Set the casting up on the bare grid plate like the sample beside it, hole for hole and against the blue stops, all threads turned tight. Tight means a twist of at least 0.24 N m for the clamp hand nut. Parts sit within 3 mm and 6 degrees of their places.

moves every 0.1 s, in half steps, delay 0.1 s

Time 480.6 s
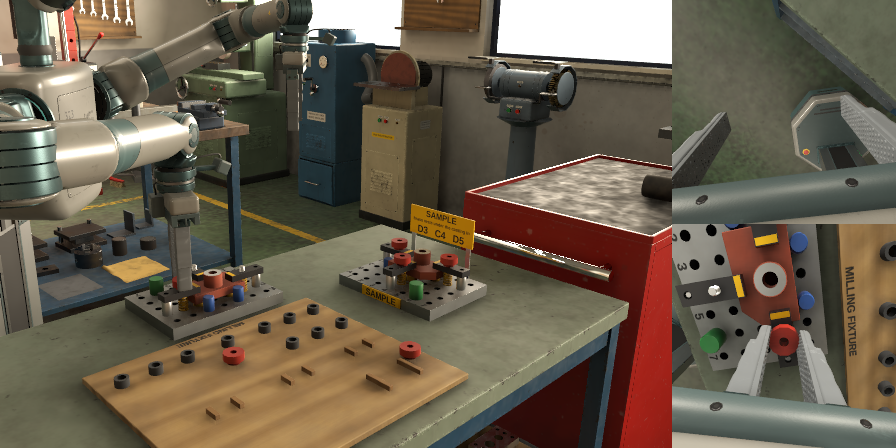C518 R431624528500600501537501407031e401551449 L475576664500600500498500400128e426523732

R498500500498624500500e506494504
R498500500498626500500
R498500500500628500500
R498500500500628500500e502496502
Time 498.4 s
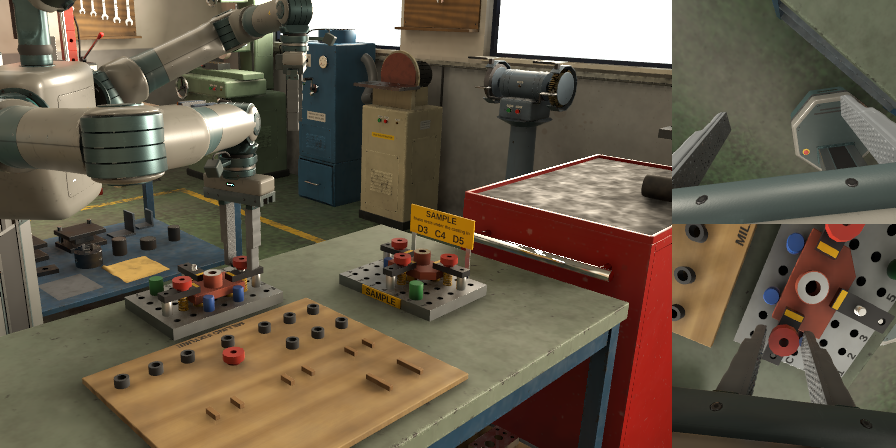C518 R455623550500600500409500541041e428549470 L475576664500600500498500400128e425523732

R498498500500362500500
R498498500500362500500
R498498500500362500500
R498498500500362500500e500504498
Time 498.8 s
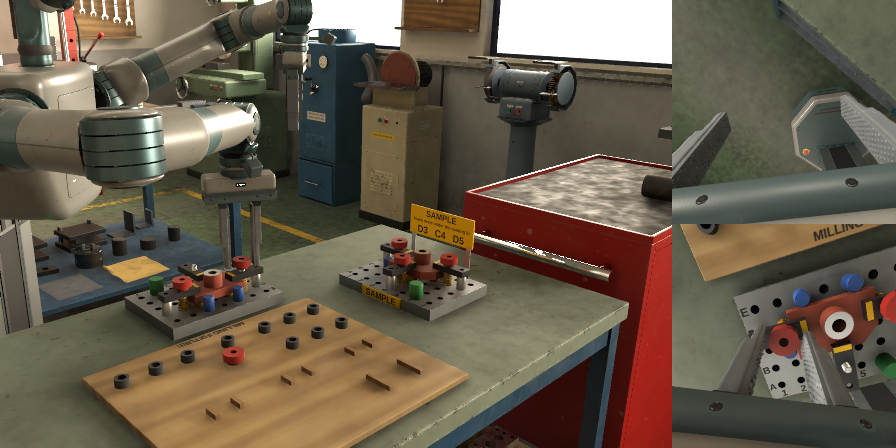C518 R455623550500600500408500460041e428550469 L475576664500600500498500400128e425523732

R498498500500362500500
R498498500500362500500
R498498500500362500500
R498498500500362500500e502504502
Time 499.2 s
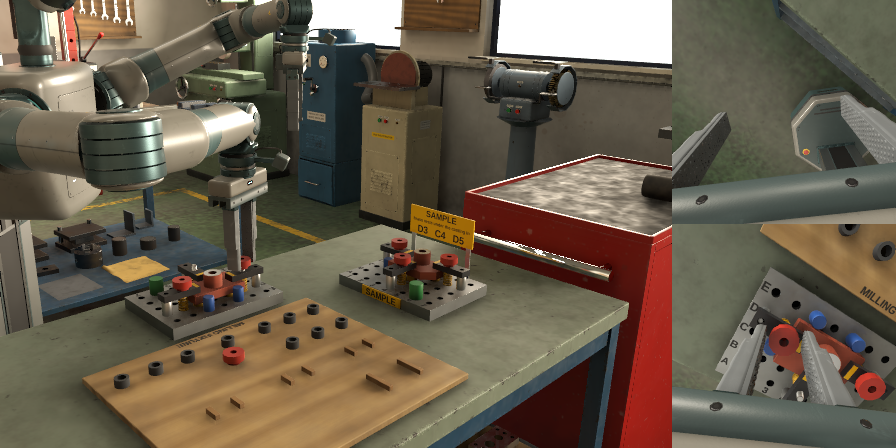C518 R455623550500600500468500405041e428551469 L475576664500600500498500400128e425523732

R498498500500362500500
R498498500500362500500
R498498500500362500500e502502502
R498498500500368498500
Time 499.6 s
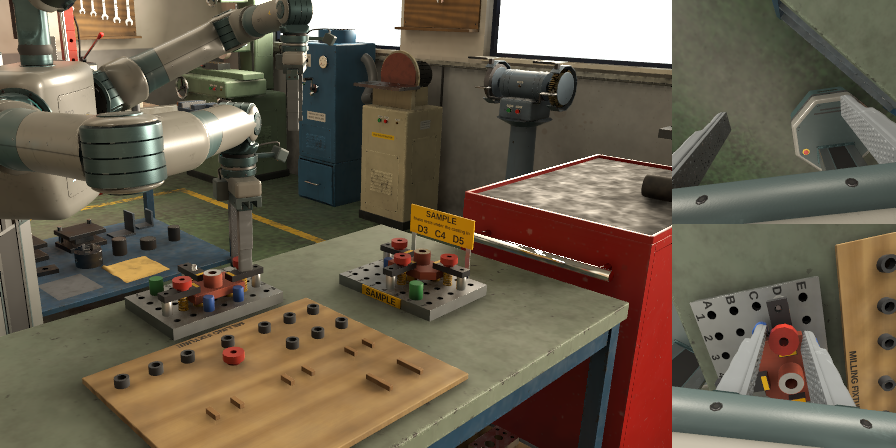C518 R455623550500600500548501413041e428552469 L475576664500600500498500400128e425523732

R498498498500408498500
R498498500500452498500
R498498498
R498498500500498500482
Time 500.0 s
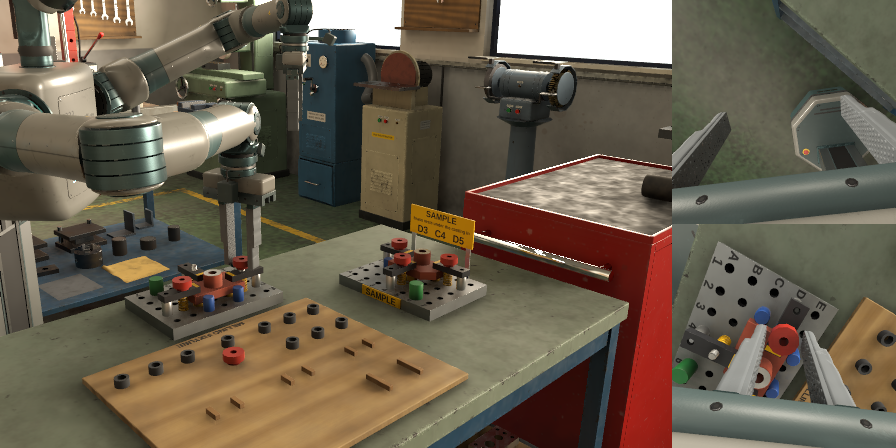C518 R455623550500600500590500456041e428552469 L475576664500600500498500400128e425523732

hold
hold
R498498500500500500500
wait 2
R498498500500546500490
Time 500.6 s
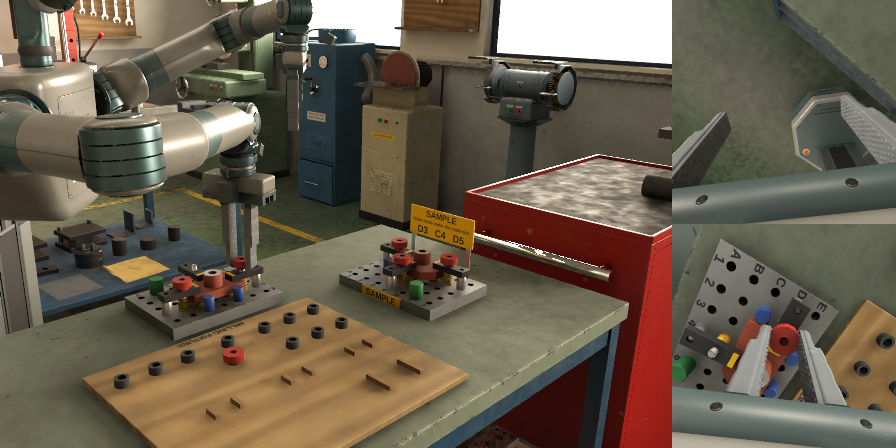C518 R455623550500600500590500457031e428552469 L475576664500600500498500400128e425523732

R498498500500592500500
R498498500500628500500e502496502
R498498500500636500500
R498498500500638500500
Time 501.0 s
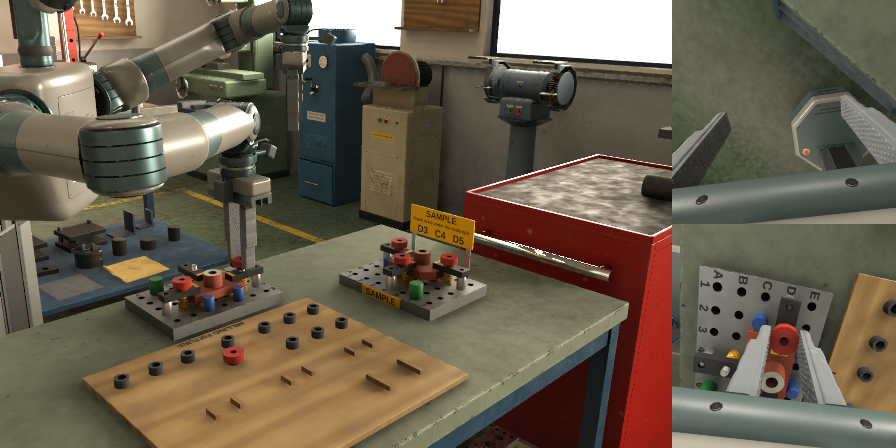C518 R455623550500600500564500424031e428552469 L475576664500600500498500400128e425523732

R498498500500638500500e502492504
R498498500500638500500
R498498500500638500500
R498498498500638500500
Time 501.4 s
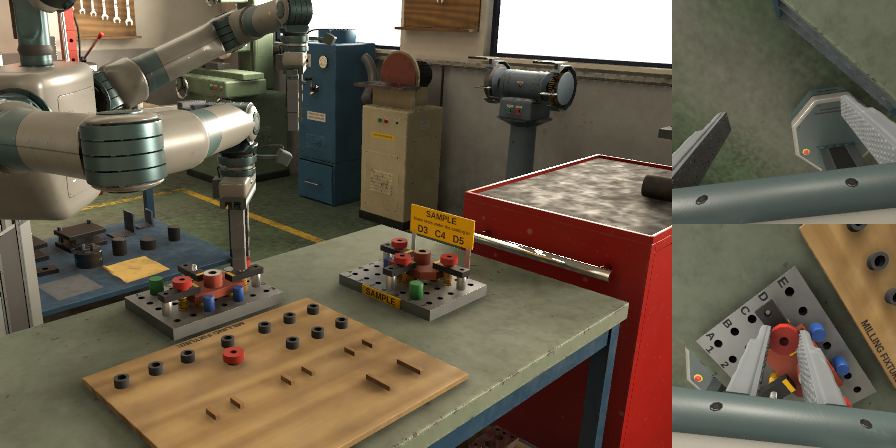C518 R455623550500600500487500401031e428551469 L475576665500600500498500400128e425523732

R498498498500638500500e502492504
R498498498500638500500
R498498498500638500500
R498498498500638500500
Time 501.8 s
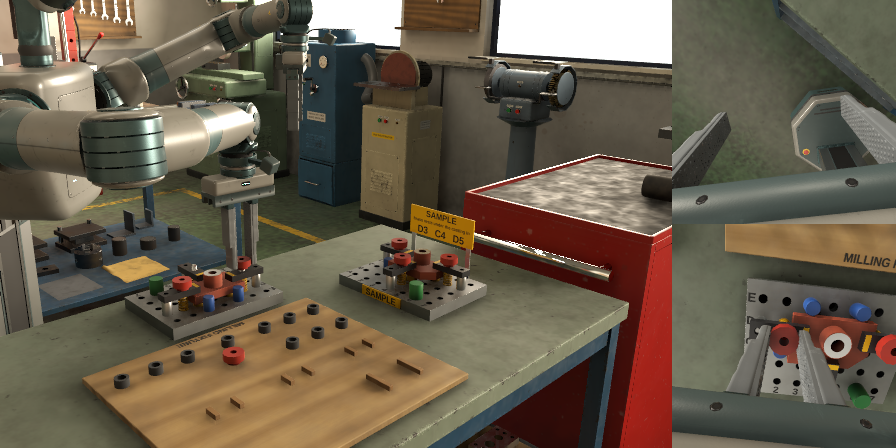C518 R455623550500600500418500443031e428550469 L475576665500600500498500400128e425523732

R498498498500638500500e502494504
R498498498500638500500
R498498498500638500500
R498498498500638500500e500494500
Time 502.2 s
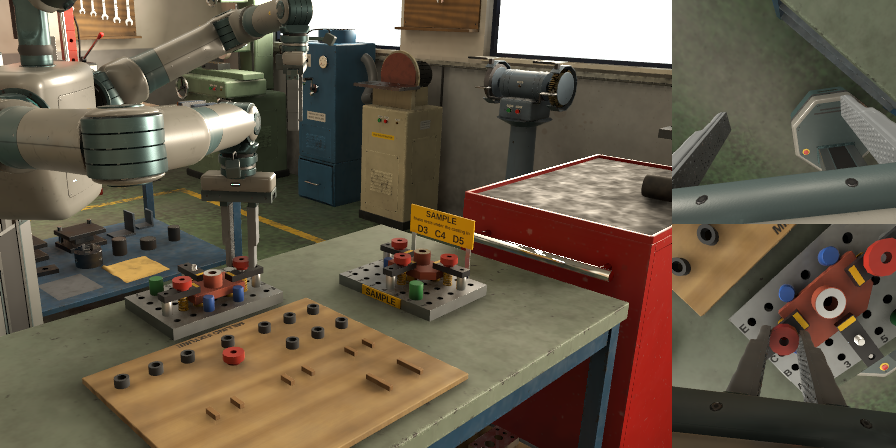C518 R455623550500600499402500522031e428549470 L475576665500600500498500400128e425523732

R498498498500638500500
R498498498500638500500
R498498498500638500500e500496500
R498498498500638500500
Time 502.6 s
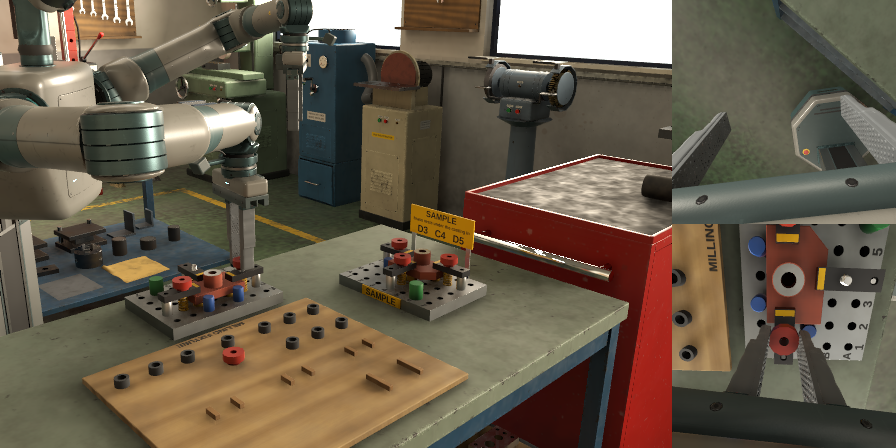C518 R455623550500600500450500587031e428548470 L475576665500600500498500400128e425523733

R498498498500640500500e500490502
R498498498500640500500
R496498500500638500500
R498498500500638500500e500496500
